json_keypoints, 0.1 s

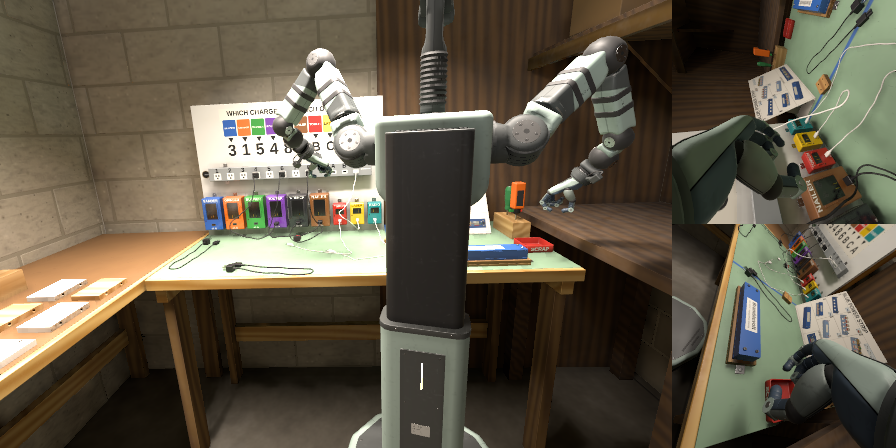R 333 -379 173, 0 0 -100, 42 91 0, 14, tips 14 21 90, 14 58 91, 5 37 62, -9 33 55. L 353 426 289, 48 24 -84, -47 88 -1, 17, tips 14 -19 91, 14 -59 91, 5 -36 62, -8 -34 55. Base. Camera -885 -40 447, 92 31 -25, 30 -95 -5
{"right": {"points": [333.8, -379.2, 293.1, 326.2, -394.9, 173.1, 340.6, -363.9, 173.0], "thumb": [14.0, 20.7, 90.3], "index": [14.2, 58.1, 91.3], "middle": [5.1, 36.7, 62.2], "ring": [-8.7, 33.5, 55.4]}, "left": {"points": [295.0, 396.8, 390.1, 344.0, 442.2, 288.7, 361.2, 410.0, 289.2], "thumb": [14.1, -18.5, 90.7], "index": [14.0, -59.3, 91.2], "middle": [4.7, -36.1, 62.4], "ring": [-8.1, -33.7, 55.1]}, "base": [0.0, 0.0, 0.000]}

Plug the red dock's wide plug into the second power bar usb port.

{"right": {"points": [333.1, -379.0, 293.3, 325.7, -394.8, 173.4, 340.1, -363.8, 173.3], "thumb": [14.1, 20.1, 90.7], "index": [14.3, 57.6, 91.3], "middle": [5.1, 36.8, 62.3], "ring": [-8.7, 33.4, 55.5]}, "left": {"points": [271.1, 424.6, 355.5, 310.3, 472.4, 251.0, 331.1, 442.3, 251.5], "thumb": [14.3, -18.4, 90.7], "index": [14.0, -59.3, 91.1], "middle": [4.7, -36.1, 62.5], "ring": [-8.1, -34.0, 54.3]}, "base": [0.1, 0.1, 0.000]}
